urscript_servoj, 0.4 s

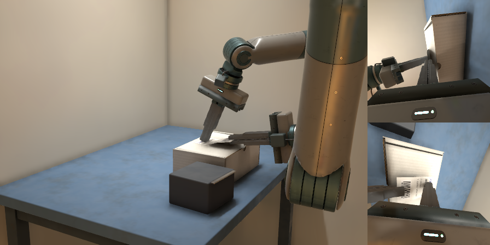R joints 64 -2 -91 74 49 -68 -42, 634 186 100, 31 21 -93, 77 53 37, 0. L joints 4 2 -46 94 -75 -82 -6, 568 130 104, 81 56 -18, -15 -10 -98, 0. Torso joints 885. Base. Camera -423 738 412, 89 -41 -22, -41 -91 0
servoj([1.1230, -0.0432, -1.5875, 1.2927, 0.8531, -1.1881, -0.7370]) # right
rq_move(255) # right
servoj([0.0693, 0.0356, -0.8115, 1.6379, -1.3069, -1.4364, -0.1132]) # left
rq_move(255) # left
set_torso([0.885])
set_base([0.000, 0.000, 0.0000])

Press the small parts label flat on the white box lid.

servoj([1.1178, -0.0433, -1.5897, 1.2860, 0.8501, -1.1800, -0.7403]) # right
servoj([0.0703, 0.0358, -0.8134, 1.6413, -1.3116, -1.4392, -0.1208]) # left
rq_move(229) # left
set_base([0.000, 0.000, 0.0002])
